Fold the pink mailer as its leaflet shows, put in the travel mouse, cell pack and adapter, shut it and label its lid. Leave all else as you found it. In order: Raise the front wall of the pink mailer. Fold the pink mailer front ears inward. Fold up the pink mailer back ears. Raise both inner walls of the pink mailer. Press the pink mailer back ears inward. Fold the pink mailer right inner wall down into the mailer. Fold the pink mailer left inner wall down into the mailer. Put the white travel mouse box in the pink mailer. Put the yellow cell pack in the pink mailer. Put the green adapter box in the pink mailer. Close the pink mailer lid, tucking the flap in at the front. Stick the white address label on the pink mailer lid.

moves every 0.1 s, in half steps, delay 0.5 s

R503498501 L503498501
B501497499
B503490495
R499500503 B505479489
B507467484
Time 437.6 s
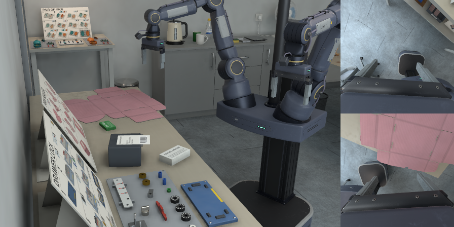C521 R479620728500600500427500568110e552545754 L604613583500600500427500568110e659545637

B510457479
L497498506 B512448475
B514441471
B514437470
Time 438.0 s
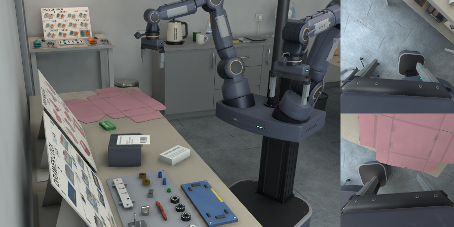C521 R478619730500600500428500569110e550545755 L601613584500600500428500569110e658545638

B515432467
B515430467
B515430466
B515432467
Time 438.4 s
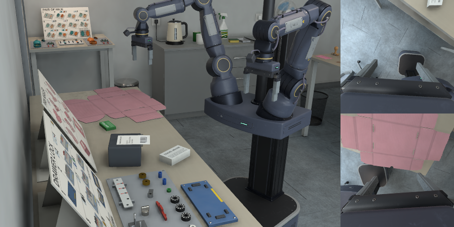C521 R460620752500600500433500574110e534545773 L572613598500600500433500574110e632545647

B514437469
B513443472
B511450475
B510459480
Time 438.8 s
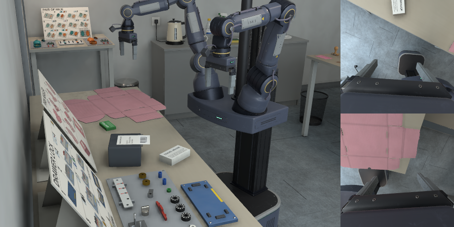C521 R443619778500600500439500579110e520545790 L542613616500600500439500579110e609545658

B508468485
B505479490
hold
hold
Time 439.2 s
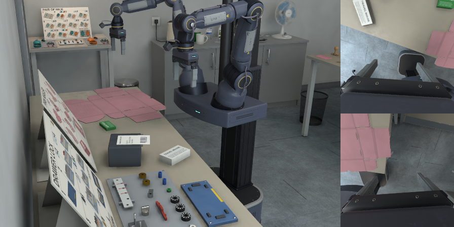C521 R425620810500600500447500585110e502545817 L509613639500600500447500585110e577545677

hold
hold
hold
hold
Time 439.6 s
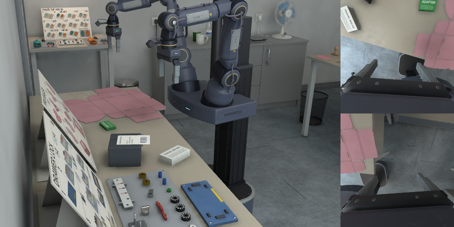C521 R420620821500600500450500586110e497545826 L498613647500600500450500586110e568545683

hold
R522506470492522502500 L473512531503500496496
R541514441486542503500 L444526560505500493493
R553518426482554505500 L427536579506500490500
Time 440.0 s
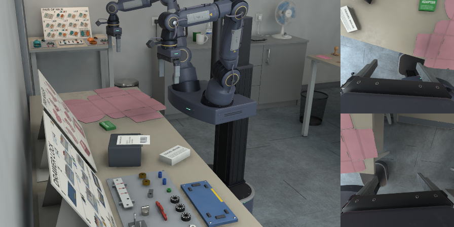C521 R420620821500600500450500586110e497545826 L498613647500600500450500586110e567545683

R553518426481554506500 L429534578506500490496
R553516426481554506500 L430532577506500490500
R551516426481554503500 L430532577506500490496
R553516423480554504500 L427532579506500490500
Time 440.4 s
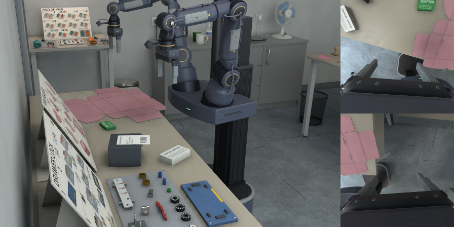C521 R423621817499600497458503591110e498545826 L495615651502600501450500586109e566545683

R553516426481554506500 L430530580506500490496
R554516427481554506500 L431528581507500492500
R554514427480554504500 L433528582509500491496
R554512427480554504500 L433524582507500492500
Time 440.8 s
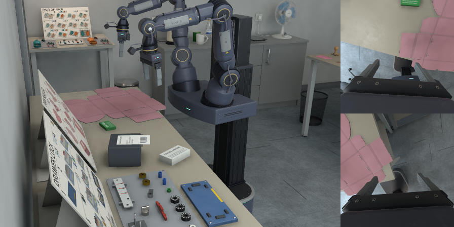C521 R433624802492599486494514599110e509544827 L480622666510599505449500586095e551548681

R555508426481554503500 L437518585506500490497
R558502427481554503500 L438512591506500490500
R558494432481554506500 L443508591506500490496
R558482436481554506500 L444504593507500492500
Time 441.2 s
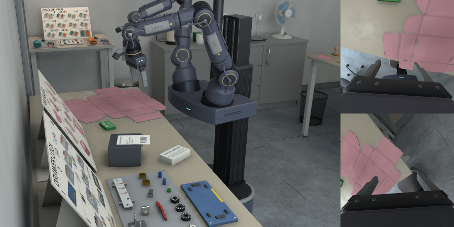C521 R445629785480595477535529589110e523544829 L463629685518598510449500586087e529554684

R554474445481548503500e566510475 L452500583505500493500
R539478463488532502500e548508479 L468498558504500495500
R518488483494514501500 L488498525
R506496494497504499500 L498498505502500499500
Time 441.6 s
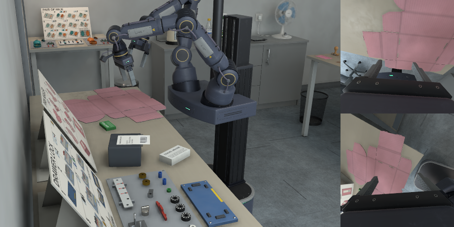C521 R456629770467591475564541566110e533545828 L450632703526596514449501586080e513563692

hold
L502500499
hold
hold
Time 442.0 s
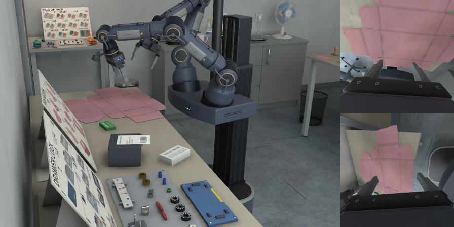C521 R464626762459588477576547545110e543547825 L443632715529594517449500586080e504570698

hold
R503496501 L504498500
hold
hold
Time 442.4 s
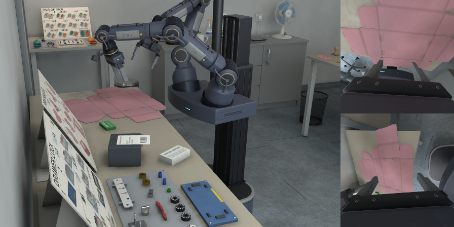C521 R464626762459588476576547544110e543547825 L443632715530594517450500586080e503570698

hold
R503500501
R503508501e502510499 L502508499e502508499
R503522501e500524500 L503522501e502524499
R503540501e499538498 L503540501e499538498
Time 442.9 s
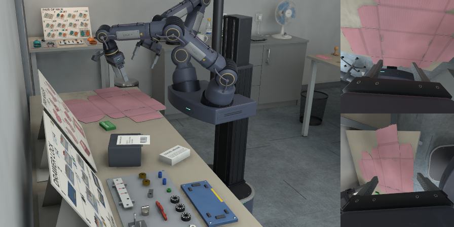C521 R464625762459588476576547544110e543547825 L443632715530594517450500586080e504570698

R502552499e494540497 L502552499e499544498
R502550499e495540496 L502550499e499544498
R502544499e497542499 L502542499e500542500
R503542501e500544500 L503540501e500542500
R503542501e500544500 L503542501e500542500
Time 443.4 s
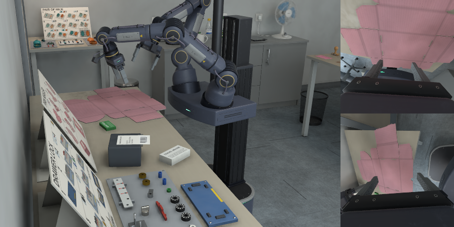C521 R464630762459588476576547544110e543551825 L443637715530594517450500586080e504574698

R503540501e500544500 L503542501e500544500
R502530499e504544503 L502532499e500542500
R502516499e504534503 L503516501e501530502
hold
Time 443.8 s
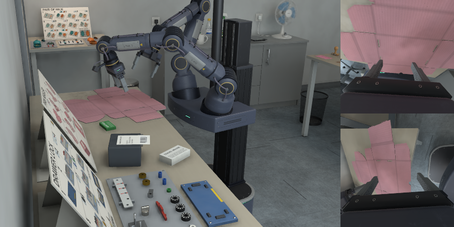C521 R464639762459588476576547544110e542557824 L443645715530594517450500586080e504581698

R503498501
hold
hold
R500504500 L501516497
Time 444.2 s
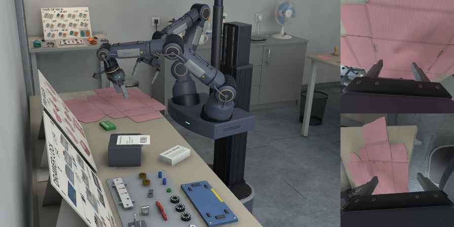C521 R464647762459588476576547544110e543566824 L443653715530594517450500586080e504590698

R499508498 L500532496
R499512498 L499542494
R499512498 L499540494
R497510499 L501536497
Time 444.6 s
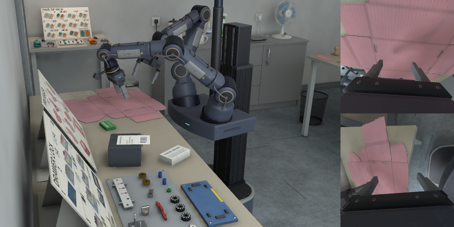C521 R464647762459588476576547544110e543568825 L444653715530594517450500586080e504591698

R497510499 L502528499499500503500
R497510499 L503518501
R499510498
R499510498 L508504507
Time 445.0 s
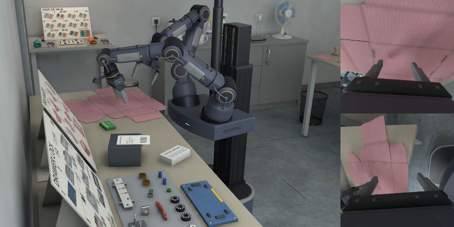C521 R463649762459588476576547544110e542568824 L443660714530594517450500586080e503593697

R497510499 L515504515
R497510499 L520504523
R499510498 L521504525
R499510498 L521504525
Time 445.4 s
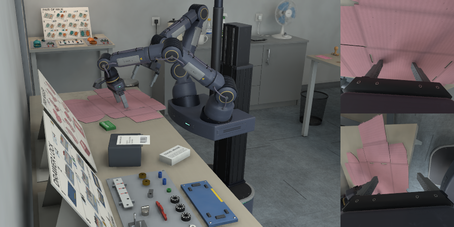C521 R462651762459588476576547544110e540567823 L443664714529594517450500586080e502593697

R497510499 L521504522
R497510499 L514506513
R498508501 L505510504
R500504500
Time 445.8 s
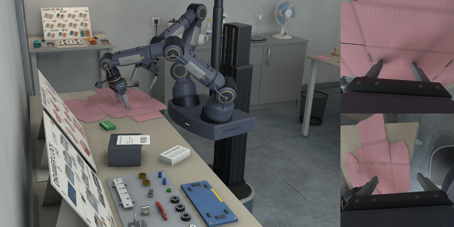C521 R462653761459588476576547544110e538566822 L445664716529594517449500586080e504592697

hold
hold
hold
R494524497
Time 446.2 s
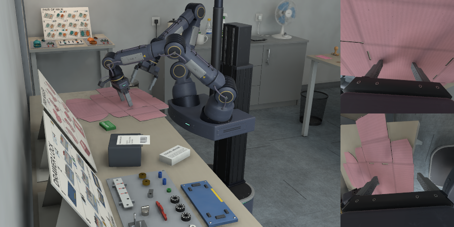C521 R461656761459588476576547544110e535565821 L448664719529594517450500586080e506589698

R487546493502498499500
R485542493
R485518490
R489498492498500501500
R493490495
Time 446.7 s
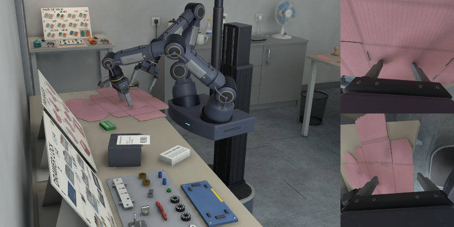C521 R461656761459588476576547544110e533564820 L448664719529594517450500586080e505590698

R496484497
R495476496
R494470494500500500500
R492468493502500499500
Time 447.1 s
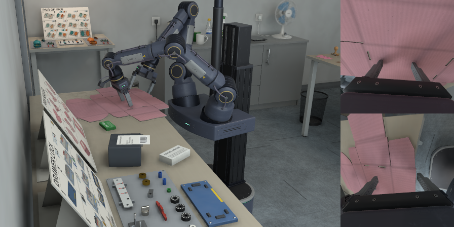C521 R457663759460589477576546545110e524562816 L448664719529594517450500586080e505589698

R491470491503500496500
R488472491503500494500 L503510501
R484474488504500491500
R483476486504502491484
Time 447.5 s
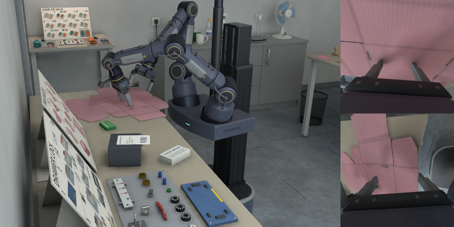C521 R457660759460589477576546545110e525562817 L448664719529594517449500586080e505590698

R487484489502502495500
R491492491499500498468
R491494491
R487494489498500501460
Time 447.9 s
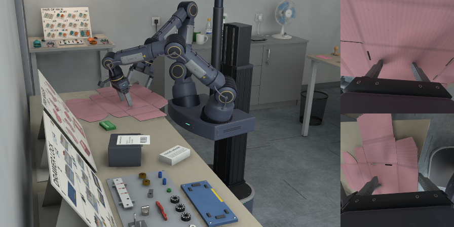C521 R455655758464591479578542547110e524563819 L447664719528594517449500586080e506589698

R484492488498502501466
R484492488499502503465
R485492490e468506513
R486492492498500501478e462508518
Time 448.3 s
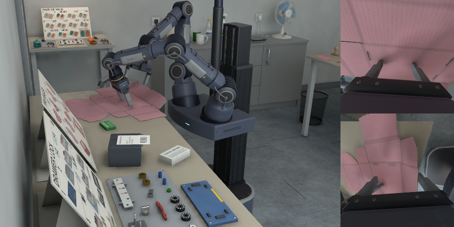C521 R452652757469593482580536548103e517563820 L447664719528594517449500586080e505589698

R483496489e438516532
R478506485e411526537
R473516480e396534532
R471520480
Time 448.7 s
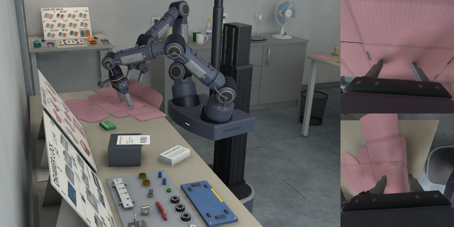C521 R450651755468593482580537548052e512563821 L447664719528594517449500586080e505589698

R472528481
R475530484
R482532487
R487528493
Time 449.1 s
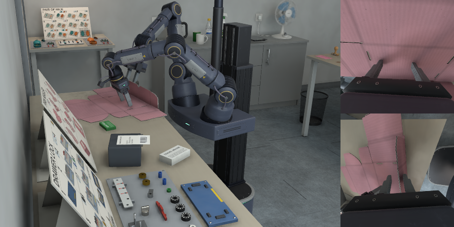C521 R446652753469593481580537548031e495568828 L447664719528594517449500586080e505589698

R491526496
R497518499
R519490514500502500500
R547462531502502499500
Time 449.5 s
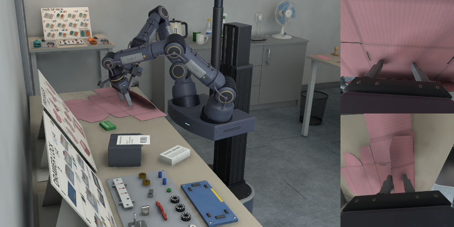C521 R441656749469593481580537548030e483572829 L447664719528594517449500586080e506589698

R572456545506500494500
R582468546507500492500 L504508500500500500493
R565474535508500493500 L503484496
R538466520506502499500 L501444490501500497486
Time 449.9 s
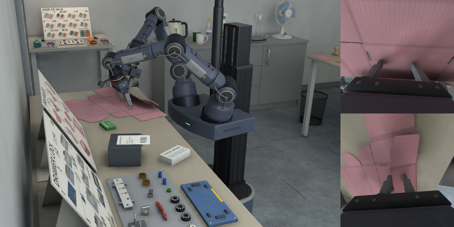C521 R440657749469593481580537548030e483572829 L447664719528595517449500586080e506589698

R518462515508502502500 L499408485497488504500
R510464518508502502500 L500396479491470509493
R502472524511502503500 L512402468483450514500
R492482532511504503500 L530416454477432520493
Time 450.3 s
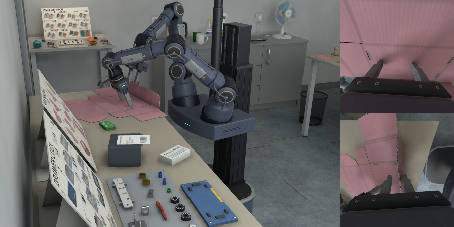C521 R452651756472595484581532548030e511564823 L447664719529594517449500586080e505590698

R484492538509504504500 L552444442473422522500
R484498538509502504500 L569470435474420523493
R482502537509502504500 L582490446474420523500
R482504537509504504500 L593502465474420523492
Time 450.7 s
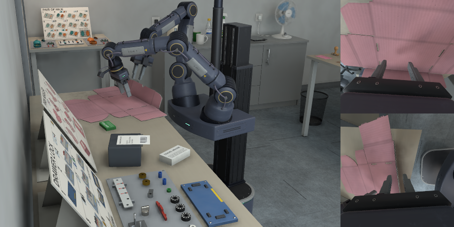C521 R457644760471595489582530549030e525563820 L447650717525595517442501581059e510585698

R480504538509504504500 L600510491473420522500
R482504537509502504500 L604518511473418522493
R486502528506502503500 L600522525473420522500
L592522530475424521500
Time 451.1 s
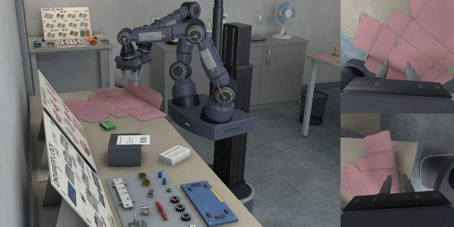C521 R453642768469595497582529549030e529563818 L458637704501600505406500535045e538567697

L571516525482440517500
L539508513490468508500
R500500500 L514504504496488502500
hold
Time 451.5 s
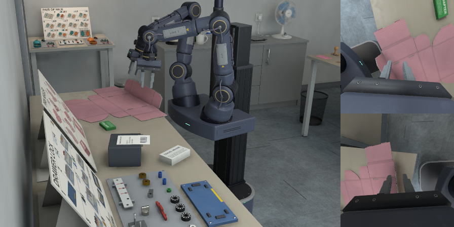C521 R449643775467594503582528549030e529563817 L478640703488598483403485480030e561562699

hold
hold
hold
hold
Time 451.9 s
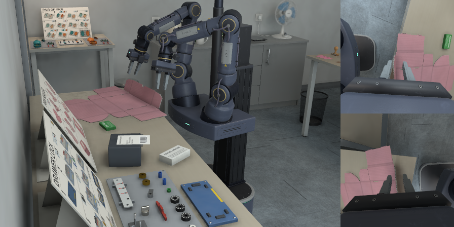C521 R449643776466594504583528549030e529563817 L490643707487594468417472452030e566562699

hold
L501500502
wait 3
R489514497500496500500 L496514502500496500500
R479530495500494500500 L495530503500494500500
R478540494 L491540500
R487538493500498500500 L492540498500498500500
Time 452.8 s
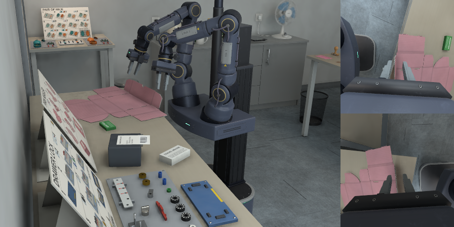C521 R449643776466594504583528549030e529563817 L490643707488594468417472451030e566562700

R492538493 L493538495
R494536494 L493536495
R498522496 L496522497
R499506498 L500508500
